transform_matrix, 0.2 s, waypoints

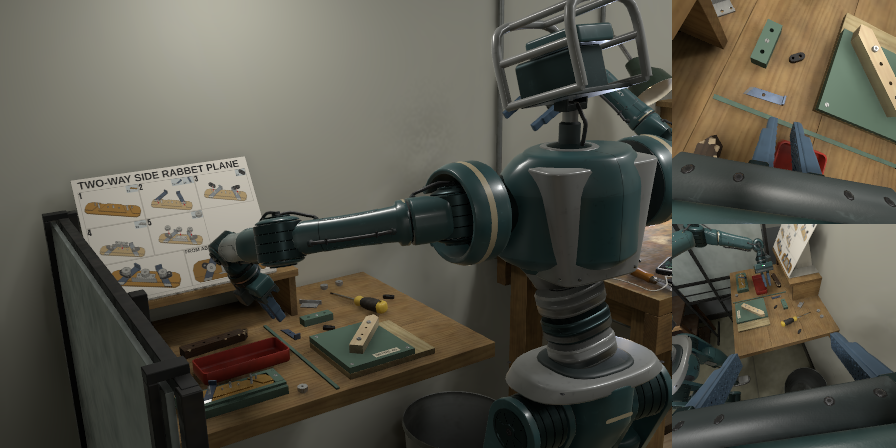R 466 -249 456, 14 80 -58, 99 -7 14, 110. L 478 426 79, 7 -50 -86, -97 -22 5, 18. Base. Camera -957 913 714, 88 -40 -27, -42 -90 -5
right matrix: -0.078 0.987 0.138 0.466 0.590 -0.065 0.805 -0.249 0.804 0.144 -0.577 0.456; gripper: 0.110
left matrix: 0.216 -0.974 0.074 0.478 -0.834 -0.223 -0.504 0.426 0.507 0.047 -0.861 0.079; gripper: 0.018
base: 0.000 0.000 0.000

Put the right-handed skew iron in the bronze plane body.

right matrix: -0.078 0.987 0.137 0.466 0.590 -0.065 0.805 -0.248 0.804 0.144 -0.577 0.456
left matrix: 0.123 -0.990 0.070 0.482 -0.829 -0.141 -0.541 0.419 0.545 0.009 -0.838 0.064
